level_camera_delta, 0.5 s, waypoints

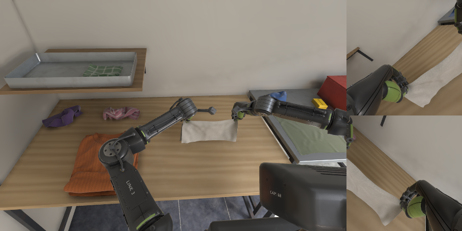R 318 602 687, -3 99 13, -16 -14 98, 0, tips 17 46 121, 21 59 126, 4 57 124, -12 53 122, -28 55 109. L 76 601 670, 0 99 14, -4 14 -99, 0, tips 15 -46 121, 20 -59 125, 4 -56 124, -13 -53 122, -28 -55 110. Base. Camera 777, 1 65 76, 100 -1 0

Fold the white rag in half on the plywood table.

R500511496500500499500t502520490i499483493m501495498r500501500l500500500 L500511498t503480490i499517493m500505497r500499500l500499500 B500501500
